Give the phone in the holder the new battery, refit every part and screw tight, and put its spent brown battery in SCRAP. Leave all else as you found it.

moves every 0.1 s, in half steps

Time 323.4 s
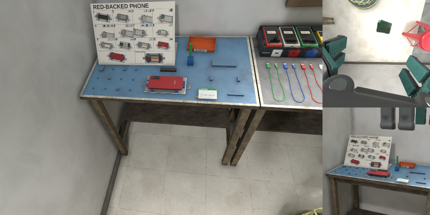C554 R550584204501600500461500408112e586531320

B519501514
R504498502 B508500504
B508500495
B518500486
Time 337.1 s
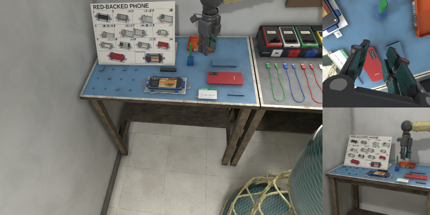C554 R537659441500600499575500567038e654599460

R426472558502558500500
R435484552502550500500
R452496538500536500500
R472500522502520502500
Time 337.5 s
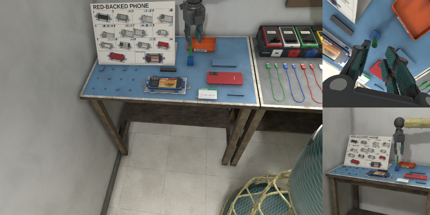C554 R522653454501600499596499530034e642596460

R489500507502508502500
Re500506500
hold
hold
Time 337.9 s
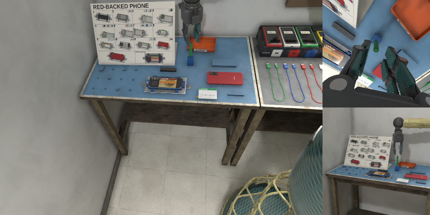C554 R521653455500600499597500526034e641597460

R498510500
R498526500500500500495
R498540502
R498544502
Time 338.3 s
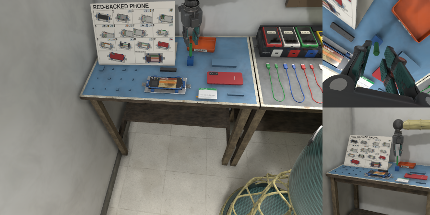C554 R520658455500600499597500526029e641598460

R498538500
R498526500
R500514500
R500508498500500498471
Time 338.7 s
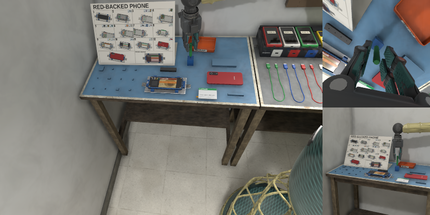C554 R520664456500600499597500526029e640601460

hold
R500500498
hold
hold
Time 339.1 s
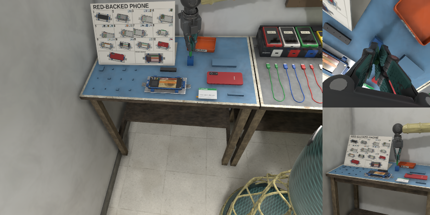C554 R520665455501600499597499526007e640601460

hold
R500484500e502502502
R500466500
R500452500
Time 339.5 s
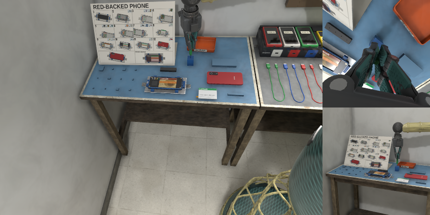C554 R520662456501600499597499526006e640600460

R498446498502500500500
R498454498
R498470496500502500500
R493486483500512500500
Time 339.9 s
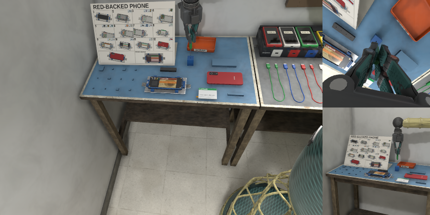C554 R520653455501600499597499525006e640596460

R485496466500526500500
R477504444502540500500e476506498
R471506427500552500500
R467508417500560500500
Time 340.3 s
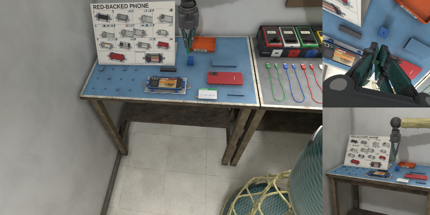C554 R515653444501600500600499498006e635596460

R467508417500564500500
R469508421500560500500
R472506429500554500500e457508492
R481510448500538500500e467508493
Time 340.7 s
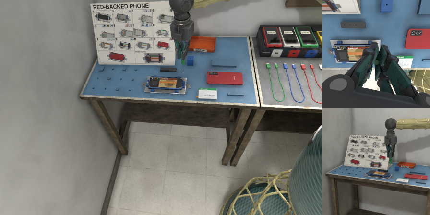C554 R509654428501600500590499455006e625596458

R489512471500522500500e482506496
R495508489
hold
R500502498
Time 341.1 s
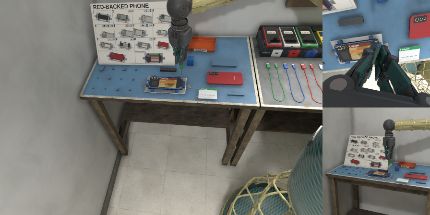C554 R507656424501600500585499447006e623597458

R500498498500502500500
hold
hold
R498510500
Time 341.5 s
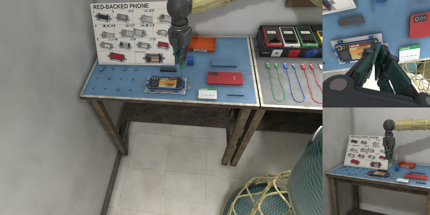C554 R507656424501600500584499446006e623597458

R498518502
R498516500
hold
hold
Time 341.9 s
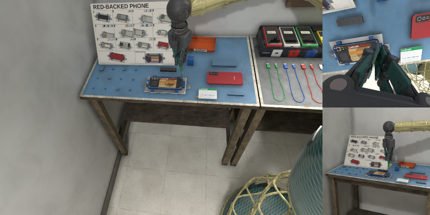C554 R507659424501600500584499446006e622598458

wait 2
R500500500
R500502500
R500508500
R500512500
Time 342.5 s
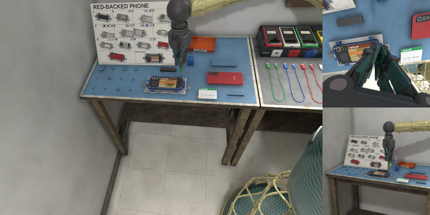C554 R507660424501600500584499446006e622598458

R500512500
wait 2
R500514500
R500518500500492500500
R500518500500456500500
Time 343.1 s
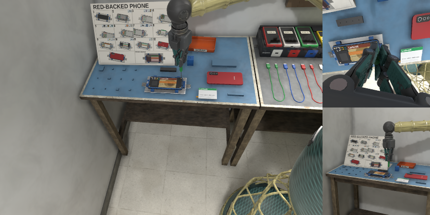C554 R507660424501600500585499448006e622598458

R498518500498418500500e498514500
R498518500498398500500e500512500
R500518500498394500500e500508500
R500518500498394500500e500510500
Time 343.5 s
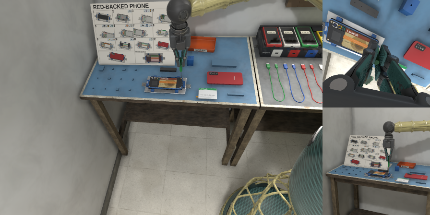C554 R507660424501600500599499513006e622598458

R500518500498394500500e500510500
R500518500498394500500e500508500
R500518500500394500500e500506500
R500516500500396500500e500506500
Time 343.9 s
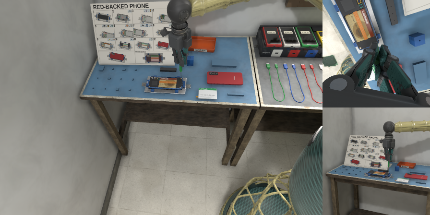C554 R507660424500600500562500578006e623599458

R500516500500396498500e498512500
R500516500500394498500
R500516502500394500500
R500516502498394500500e500508500
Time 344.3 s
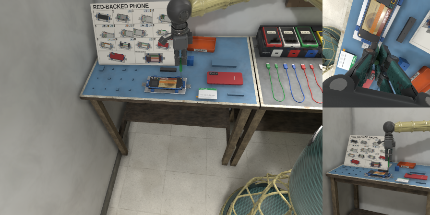C554 R507660424500600500490500599006e623599458

R500516502500394500500e500510500
R500516500500394500500e500508500
R500516502500394500500e500506500
R500516502500394500500e500506500
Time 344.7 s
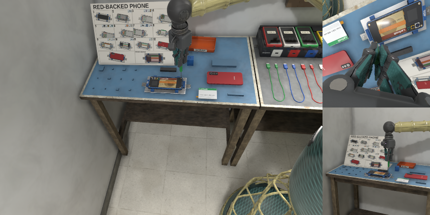C554 R507660424500600499423501564006e623599458

R500516502500396500500e500506500
R500516502500394500500e500508500
R498516502500394500500e498510500
R498516500500394500500e500508500
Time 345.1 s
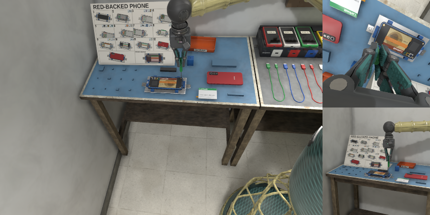C554 R507660424501600499400501492006e623600458

R498516500502396500500e500502500
R500516500500394502500e500508500
R500516502500394502500e502508500
R500516502500394500500e500506500
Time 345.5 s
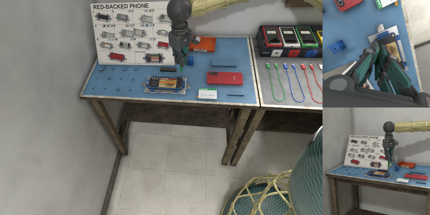C554 R507660424501600499427500431006e623599458

R498516502500394500500e500506500
R498516502500394500500e500506500
R498512500500414502500e500508500
R500500500500454502500e502502500
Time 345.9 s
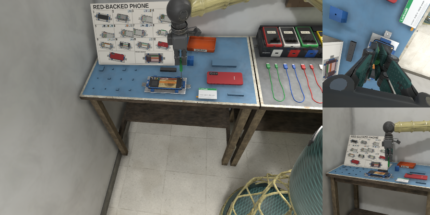C554 R507660424501600500495500400006e622599458

R498492500500504502500
R500492500500558500500
R500494500500592500500
R500498500502602500500e500498500
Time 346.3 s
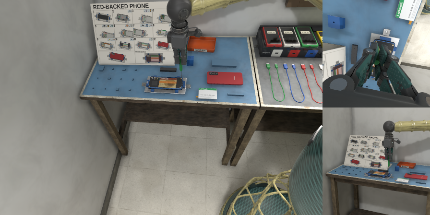C554 R507658424501600499468500405006e623598458

R500500500500602500500
R500502498500604500500e500500500
R500498500500604500500
R500500498500604500500e500500500
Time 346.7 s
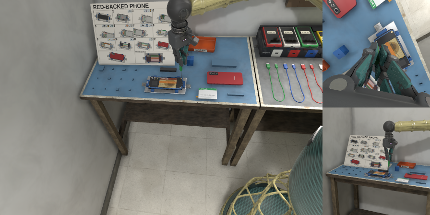C554 R507659424501600499412500453006e623598458

R500500498502606500500
R500502500502604500500e500502500
R498500500500604500500
R500500498500604500500e500500500
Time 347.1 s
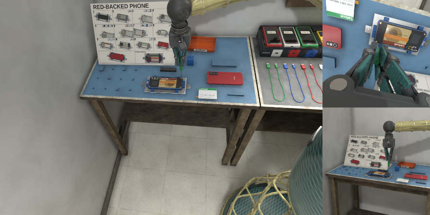C554 R507659424501600500404501529006e623598458

R500498498500604500500
R500500498500604500500e500500500
R500498500502604500500
R500500500502604500500e500500500
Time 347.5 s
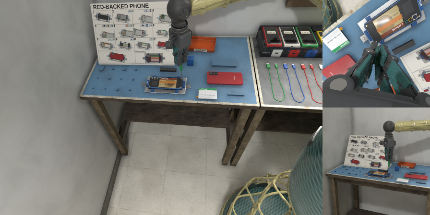C554 R507659424501600500451501587006e623597458

R498498500500604500500
R500500498500604500500e498504500
R500498500502604500500
R500500500502604500500
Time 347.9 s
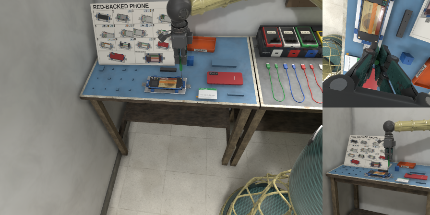C554 R507658424501600500526500596006e623597458

R500500498500604500500e500502500
R498500498500606500500
R500500500502606500500
R500498500502604500500e500500500
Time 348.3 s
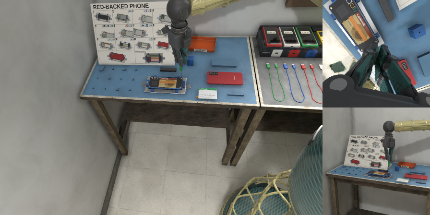C554 R507659424501600500587499550006e622596458

R500492498502604500500
R500492498500604500500
R500490500500604500500e502494500
R500490500500602500500e502496500
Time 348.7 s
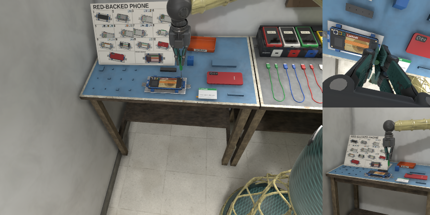C554 R507657424501600499597499476006e623595458

R500494500502570500500e500498500
R498496500502530500500
R498500498500506500500
hold
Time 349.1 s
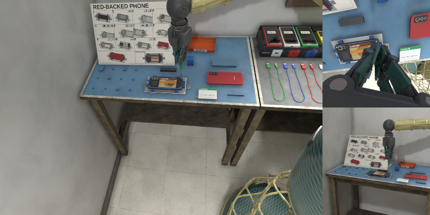C554 R507656424501600500584499446006e623595458

hold
R500508498
R500518498
R500524498
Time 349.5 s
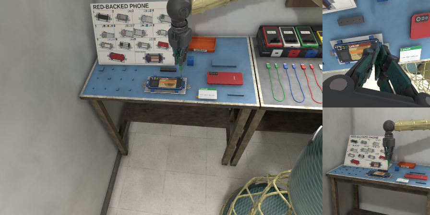C554 R507658424501600500585499447006e623596458

R500524500500498500500
R500516500500466500500
R500516500500424500500
R500516500500402500500e500508500
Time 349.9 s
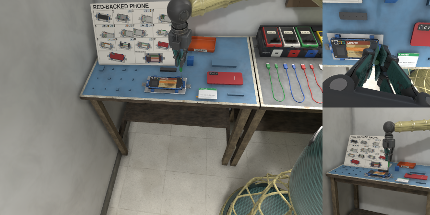C554 R507660424501600500596499471006e622596458

R500516500500396500500e498516500
R500516500498394500500e498512500
R500516500498394500500e500506500
R500516500500394500500e500508500
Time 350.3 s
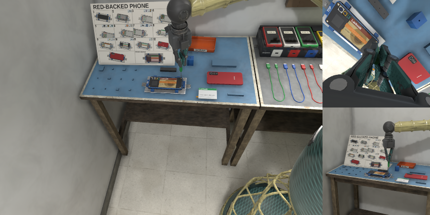C554 R507660424501600500593499537006e622597458

R500516500500394500500e500510500
R500516502498396500500e500508500
R500516502498396500500e502510502
R500516500500394500500e502510500
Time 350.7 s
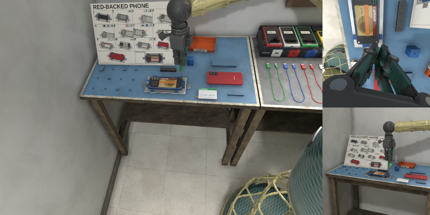C554 R507660424501600499533500595006e622597458

R500516500500394500500e500506500
R500516500500394500500e500508500
R500516502498394500500e500506500
R500516500500394500500e500508500
